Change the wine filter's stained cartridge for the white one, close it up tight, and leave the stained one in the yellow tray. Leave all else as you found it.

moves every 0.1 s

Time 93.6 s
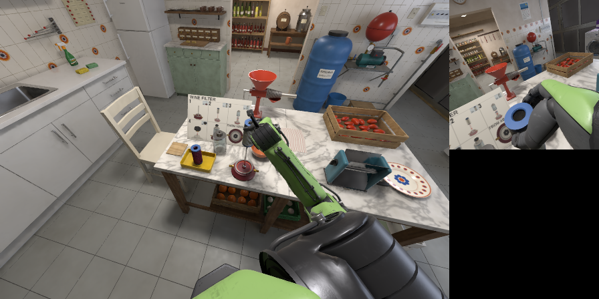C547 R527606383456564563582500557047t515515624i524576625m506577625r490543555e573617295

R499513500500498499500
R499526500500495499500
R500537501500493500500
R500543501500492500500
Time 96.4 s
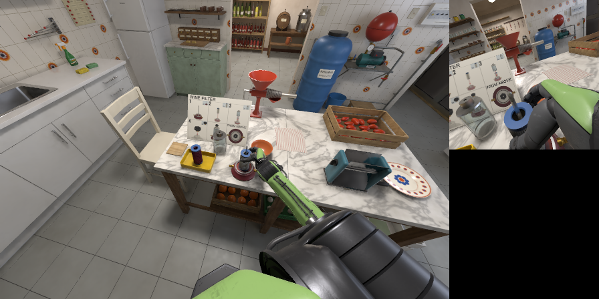C547 R527655383440564548562500578061t515508625i524584625m506585625r490542560e576625275

R501499499t500496500i500504500m500504500r500499505
R506493495500501500500t500494500i500507500m500506500r500498503
R513486489r500499502
R519479484500501500500
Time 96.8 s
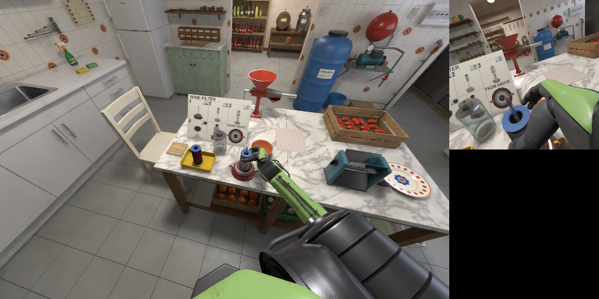C547 R530652381441565548563500578072t515503625i524590625m506590625r490540565e581622274

R520475483500501500500t500496500i500504500m500504500
R509471495502501500500t500488499i500511500m500512500
R494470510504502500500t500488499i500512500m500513500
R480473526504502498500
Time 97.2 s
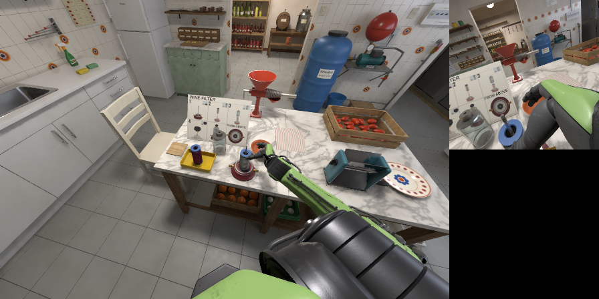C547 R533641379442563551564497577093t515493624i524602625m506601626r490540566e590613276

R472477538503502496500
R470485546501500493500t500499500
R471492548498499491500
R470503547495499495500
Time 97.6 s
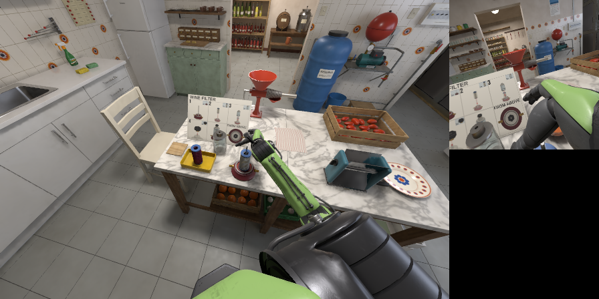C547 R522634397448567553564490576096t515489624i524602626m506604626r490540566e567623289

R468513543493499500500
R468522538494499503500
R471526532497498506500
R480525522501499507500
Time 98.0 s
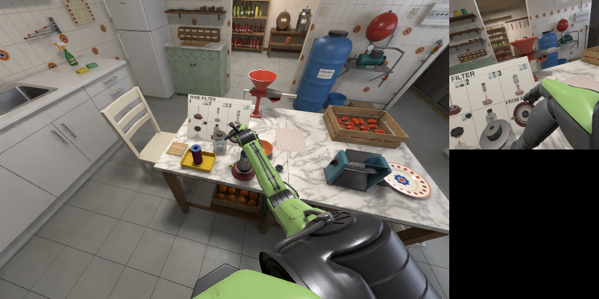C547 R508642413445569546563498578096t515489624i524602626m506604626r490540566e545622302

R489520513503499507500
R496511506503500504500
R500504501
hold
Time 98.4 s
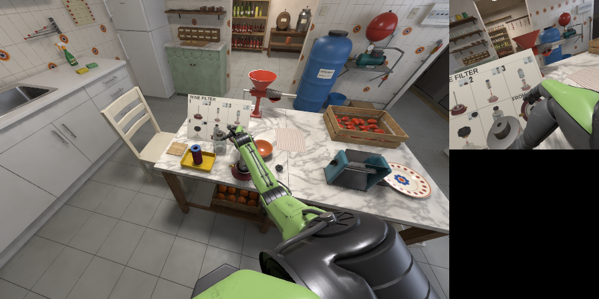C547 R504647416440564548562500578096t515489624i524602626m506604626r490540566e541622304

R501501500
R501501500500500500500
R499502501t500504501i500498500m500496500
R494507504500499500500t500505501i500497500
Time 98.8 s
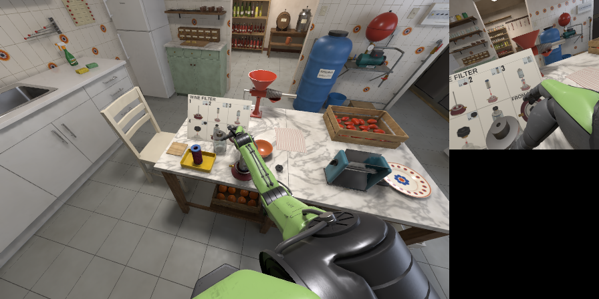C547 R504648417440564548562500578094t515491624i524599626m506602625r490540566e540622304

R488514509500498500500i500498500m500496500
R482520513500497500500i500502499m500497500
R479522515500496500500i500504498
R481520514500497500500i500504498m500499500
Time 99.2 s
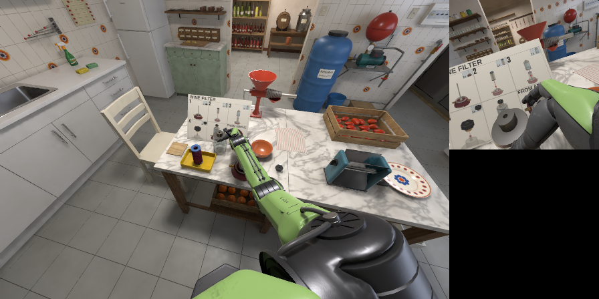C547 R497655421438564545559500581087t515495625i523595627m506599625r490540566e533618309

R486516511500498500500t500502500i500507498m500499500
R490512508500498500500t500508501i500504499m500496500r500500498
R492508506t499500500i501504498m501500500r500501500
R495504503500499500500t500499500i501504499m501500500
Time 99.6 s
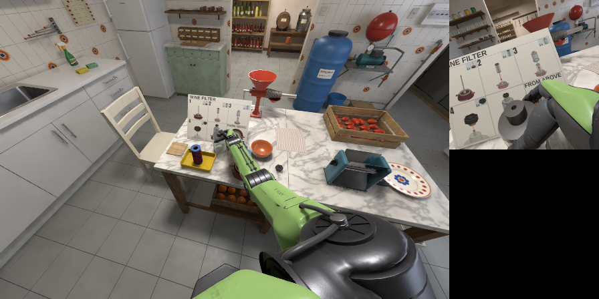C547 R492661425437564543557500583084t515498625i523598627m506596625r490540565e527612315

R498502501t500496499i500500499m500502500r500500501
Ri500500499
Rt500503500i500505498m499496500
Rt500511500m500489500
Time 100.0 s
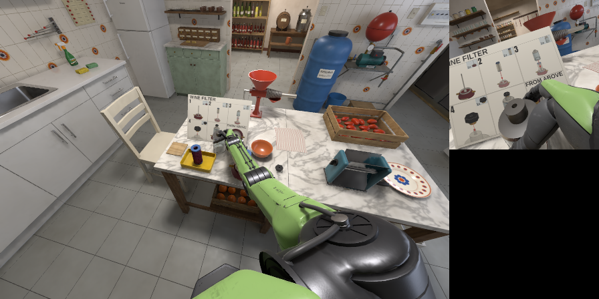C547 R491662425437564543556500583088t515495624i524599626m506598625r490540566e526611316

Rt500506501i500498500m500497500
Rt500512501i499490502m500496500r500500497
Rt501520501i499486502m500492499
Rt501521501i499489502m500490500r500500497
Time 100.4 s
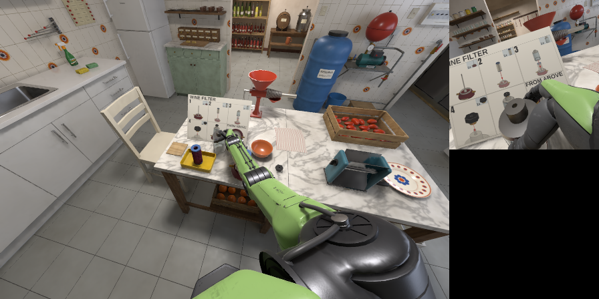C547 R491661425437564543556500583079t515501625i523595626m506595625r490540564e526611316

R500499500t501521500i500491501m500488499r500500497
R500495500
R500489500m500488499r500500497
R500482500r500501497
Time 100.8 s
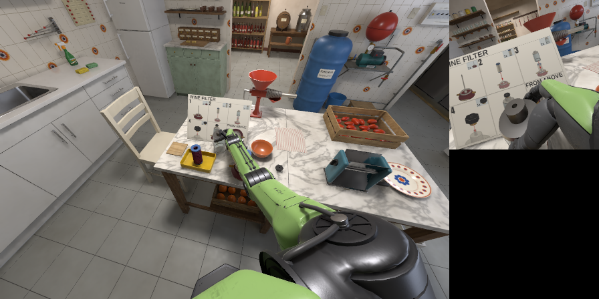C548 R491660425437564543556500583077t514502625i523594626m506594625r490540561e527612314

R500478499500501500500
R500477499r500501497
R500480500
R499488500
